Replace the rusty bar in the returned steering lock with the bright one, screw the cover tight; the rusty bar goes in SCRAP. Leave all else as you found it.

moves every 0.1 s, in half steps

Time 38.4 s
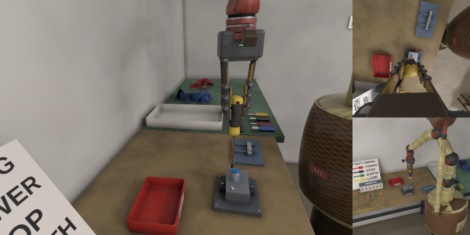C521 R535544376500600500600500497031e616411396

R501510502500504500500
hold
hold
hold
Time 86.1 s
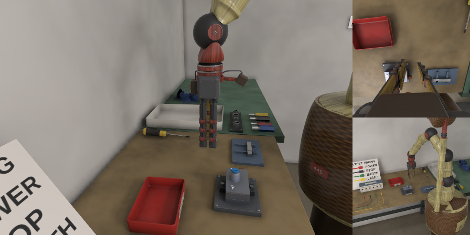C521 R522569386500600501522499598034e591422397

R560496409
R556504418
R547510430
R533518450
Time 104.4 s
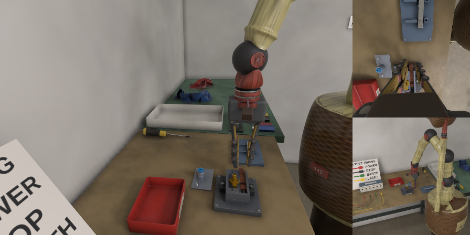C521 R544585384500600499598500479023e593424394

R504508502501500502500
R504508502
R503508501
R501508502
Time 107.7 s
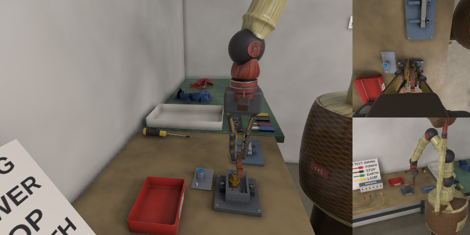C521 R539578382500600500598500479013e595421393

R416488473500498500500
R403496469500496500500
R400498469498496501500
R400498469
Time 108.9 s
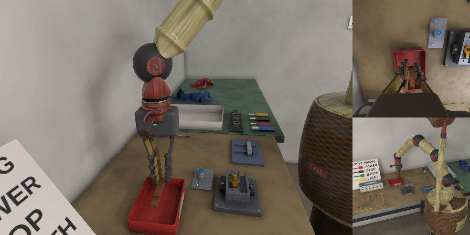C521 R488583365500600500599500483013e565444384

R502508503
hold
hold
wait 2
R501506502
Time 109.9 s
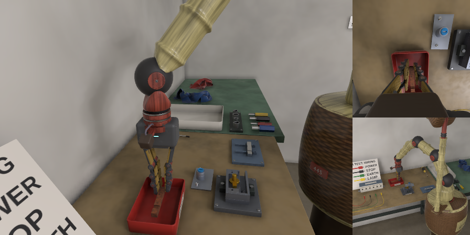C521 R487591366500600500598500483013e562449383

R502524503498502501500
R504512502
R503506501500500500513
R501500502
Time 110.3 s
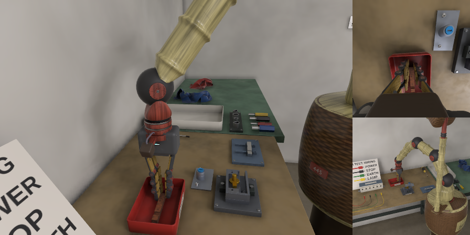C521 R488595366500600500598500482013e560452383

hold
hold
hold
hold
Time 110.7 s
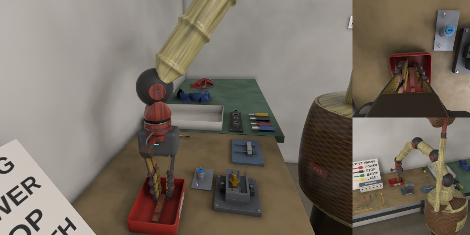C521 R487595366500600500598500482024e560452383

hold
hold
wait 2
R503490501
R503478501
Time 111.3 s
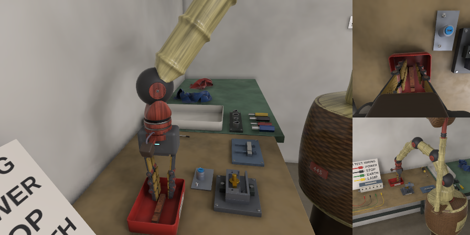C521 R488595366500600500598500482026e560452383

R501462502
R504450502
R514442508
R524442513
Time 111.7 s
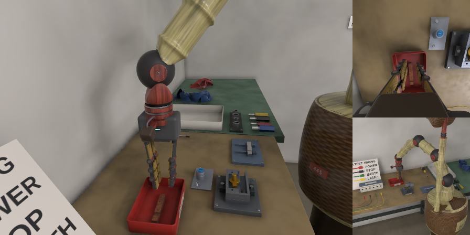C521 R489585367500600500598500482026e564445384

R542454524500502500500
R560470534
R577484543499502498500
R587490548499504498500
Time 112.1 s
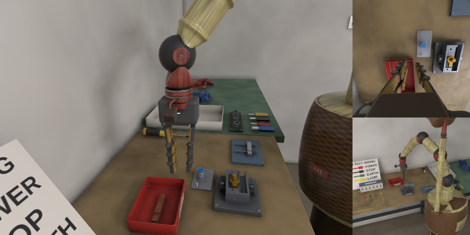C521 R502579374499600499598500480026e573436388

R593496551
R593496551502502499500
R593496551502504499500
R594496549
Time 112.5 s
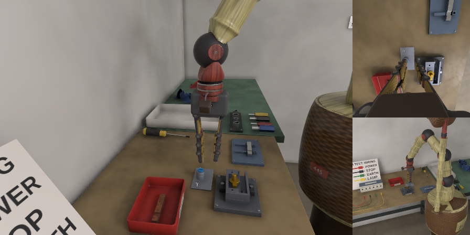C521 R522579385499600500597501478026e584428394

R594496549501502497500
R595498550501502497500
R593498551502504499500
R592498550502504499500
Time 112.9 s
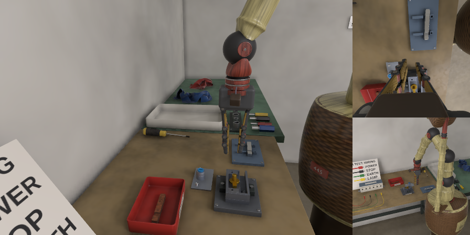C521 R542579395499600500597501476026e595422399

R582502544
R571510537501502497500
R551516528
R535518519
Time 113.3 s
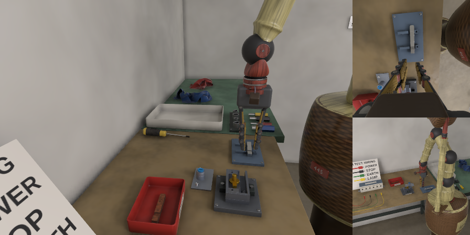C521 R555582403500600500597500475026e601419403

R518518510
R508514505
R504506502
hold
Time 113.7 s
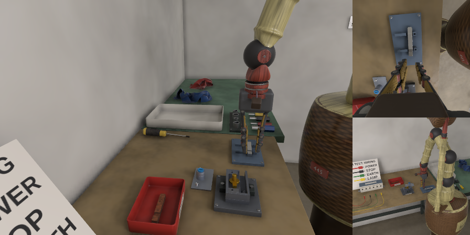C521 R556585403500600500597500475026e599421404

hold
hold
hold
R506502499
R511510496500502500500
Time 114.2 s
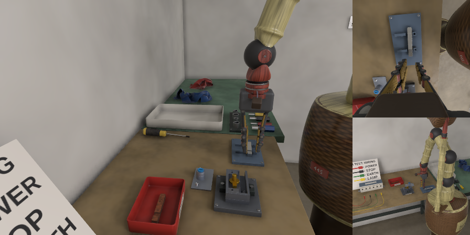C521 R557585403500600500597500475026e599421403

R519518493
R521522492
R518524494
R511522496
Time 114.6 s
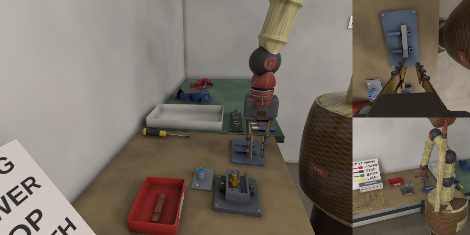C521 R560590402501600500596500474026e597424403

R504518500
R502510503
R504504507
R506500510
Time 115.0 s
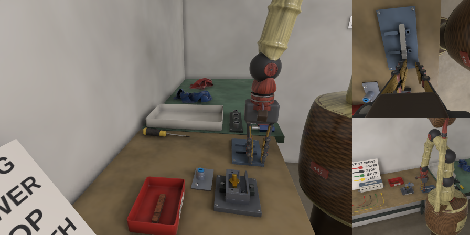C521 R561593402501600500596499474026e595426403

R504498511
R504496511
R503496510
R502498508
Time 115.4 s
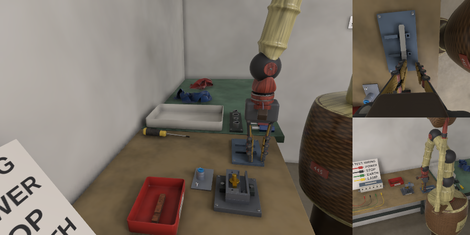C521 R561593404501600500596500474026e595426404

R503498505
hold
hold
hold
hold
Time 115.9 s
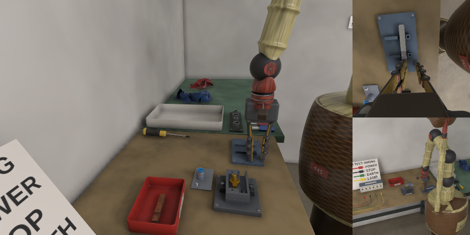C521 R561593405501600500596500474026e595426404

hold
hold
R502498499
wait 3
R500492500
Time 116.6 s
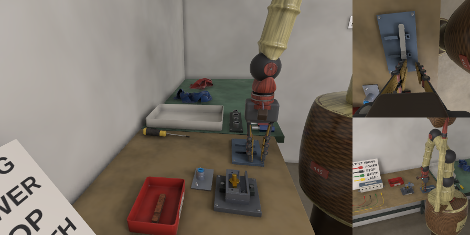C521 R561593405501600500596500474026e595426404

R500484500
R502476503
R502472508
R504470519
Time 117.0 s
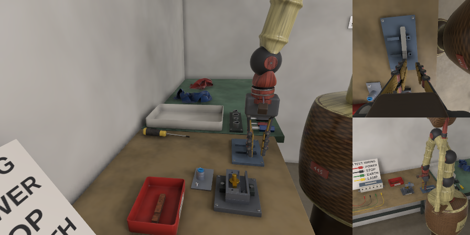C521 R561590405500600500597500474026e598423404

R506472529
R508480544
R508490553
R507496559
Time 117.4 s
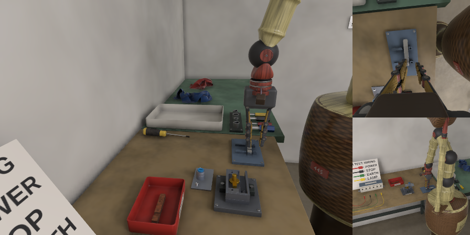C521 R563586415500600500596500474026e602420409

R506500561500500500500
R508500560
R508500560
R507498551
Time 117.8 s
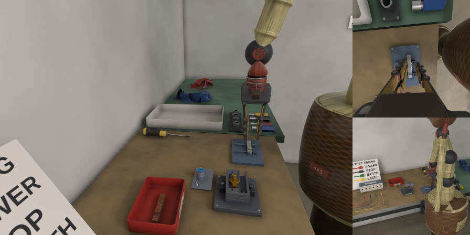C521 R564586428500600499596499474026e602421416

R507500543
R504500530
R505498520
R503496510
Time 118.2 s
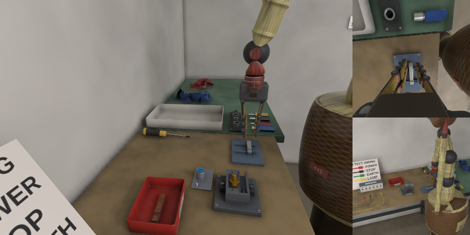C521 R564586434500600499596499474026e602421420

hold
hold
hold
hold
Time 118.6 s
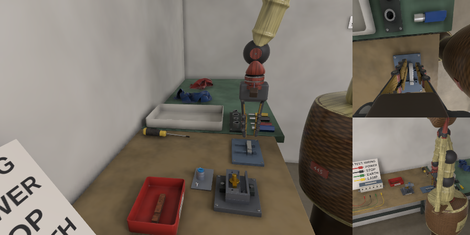C521 R564586434500600500596500474026e602421420

R500506500
R501514502
R501520502
R501522502
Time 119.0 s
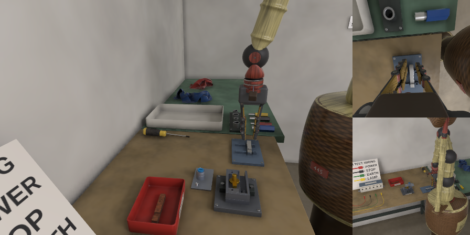C521 R564590434501600500596499474026e600423421

R503520501
R502516499
R502510499
R502506499
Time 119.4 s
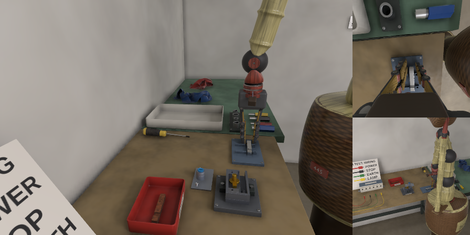C521 R564594434501600500596499474026e597426422

hold
hold
R502496499499498503474
hold
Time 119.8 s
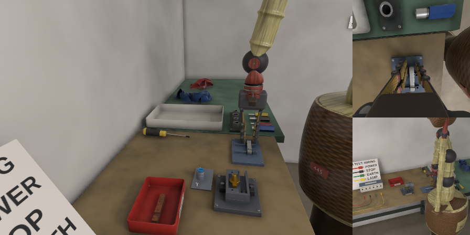C521 R564594434500600499597500474026e597427423

R502498499500500500500
R502498499
hold
hold
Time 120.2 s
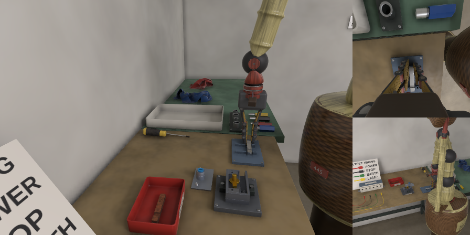C521 R564594434500600499597500474013e596427423

hold
hold
hold
hold
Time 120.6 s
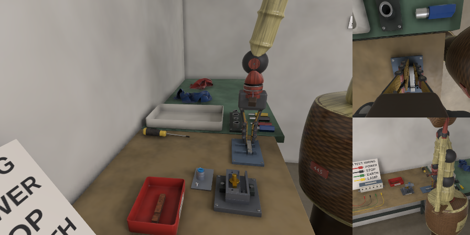C521 R564594434500600499597500474013e596427423

hold
R502492499
R502486499
R502474499
R503462498
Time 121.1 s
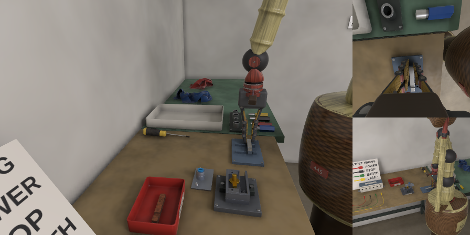C521 R564592434500600500597500474013e598425422

R501448495
R497442488
R490448471
R484462454
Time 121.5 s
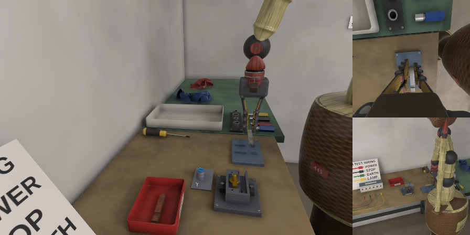C521 R563581431500600500597500474013e606418417

R474476436500498500500
R468488423
R467494417498496501500
R468496414
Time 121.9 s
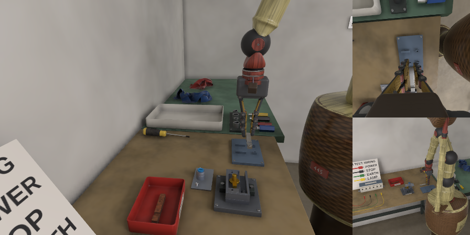C521 R557578416500600501597500476013e605417409

R468498414
R465498414496498500500
R465498414
R468500419498498501500
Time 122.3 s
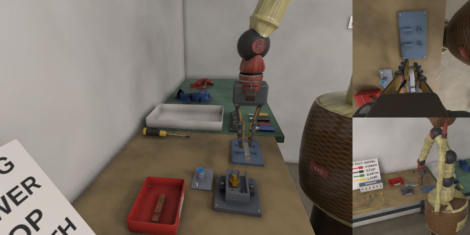C521 R549578398500600501597500477013e601419401

R472504430
R478510443
R487516463
R493520481
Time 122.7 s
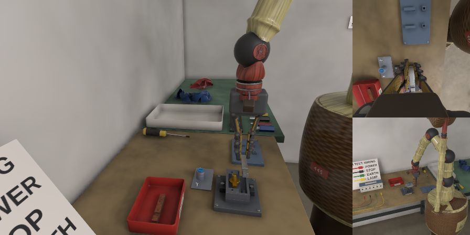C521 R544581386500600501598500478013e596421394

R499516494
R500510500498498501500
R501504502
hold
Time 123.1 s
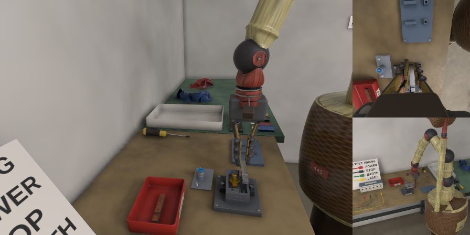C521 R544584384500600500598500479013e594423394

hold
hold
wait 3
R499496503500502500500
R499496503502502499500
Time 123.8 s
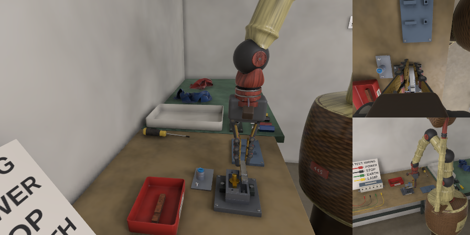C521 R544584385500600501597500478013e594423394

R499496503506502499500
R500496500511504498500
R500498500512504497500
R503500501
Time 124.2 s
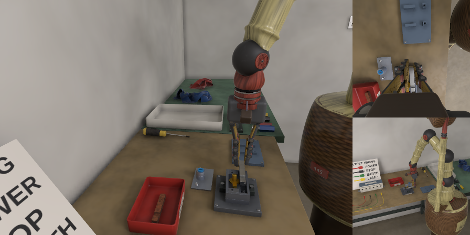C521 R543584385502600508597500476013e593424391

R505502501503500498500
R503504501
R503506501
R501508502498500501500
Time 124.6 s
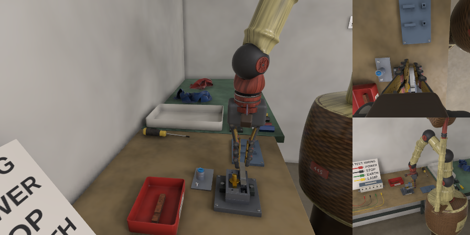C521 R544586384502600509597500476013e592425390

R501508502497500502500
R502508503494500501500
R502508503492500502500
R502508503490500503500
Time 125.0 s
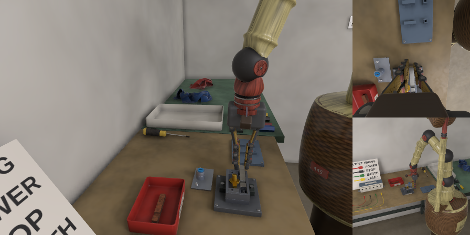C521 R544588384501600505597500476013e590426391

R501506502490500503500
R500504500492500502500
R502502499
R501500497
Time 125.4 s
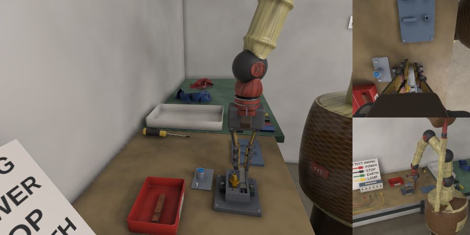C521 R544590384500600500597500476013e589427393

hold
hold
hold
R501496502500500500510
hold
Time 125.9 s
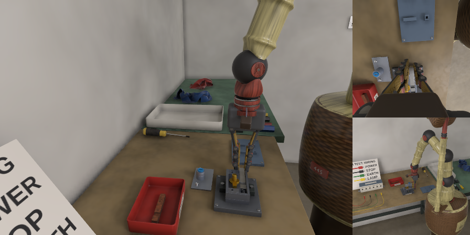C521 R544590384500600501597500476013e589427392

hold
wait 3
R503498501
hold
hold
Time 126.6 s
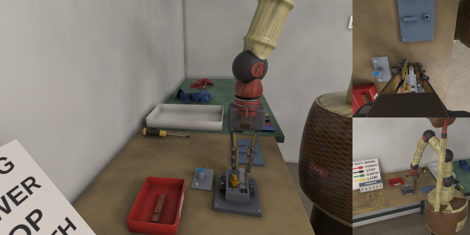C521 R544590384500600501597500476023e589427392

hold
R501492502
R501488502
R501478502
R501472502
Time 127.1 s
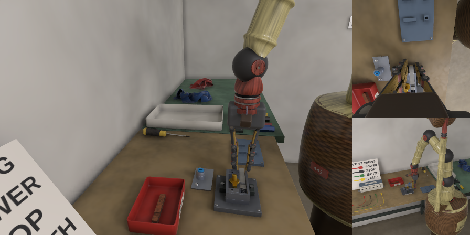C521 R544588384500600501597500476023e591426393

R499462498498498501500
R495458491497496499500
R487458478494494501500
R479464464491492501500
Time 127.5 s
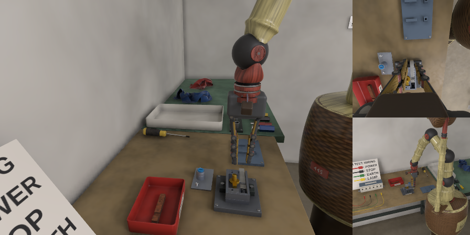C521 R542580381499600498598500478023e596421393

R472476454489488502500
R470490450489488502505
R474500457489490502500
R481504467491492501500
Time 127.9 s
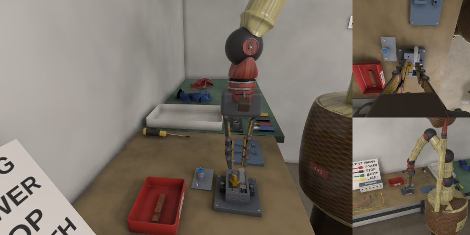C521 R536577371499600491599500486023e594422391

R490508483494494501500
R499508494
hold
hold
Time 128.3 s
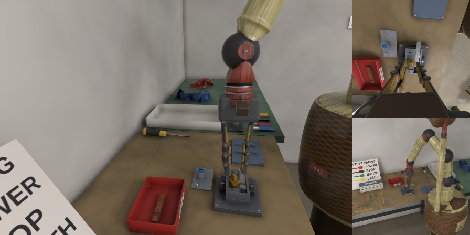C521 R535579368499599489599500489028e592424390

hold
hold
hold
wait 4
R501504502500506500491
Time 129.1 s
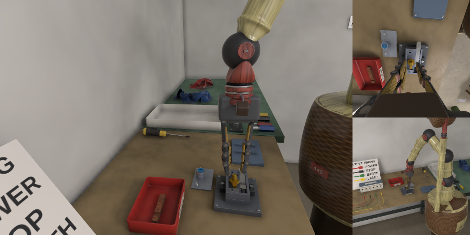C521 R535579368498599489599500488028e592424390

R501512502499510498500
R503520501499512498500
R502522499498512501500
R502518499
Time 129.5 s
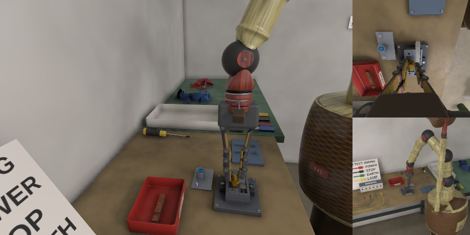C521 R534584368498599488598500480019e590426390

R503510501
R503504501500502500500
hold
R501498502500500500500
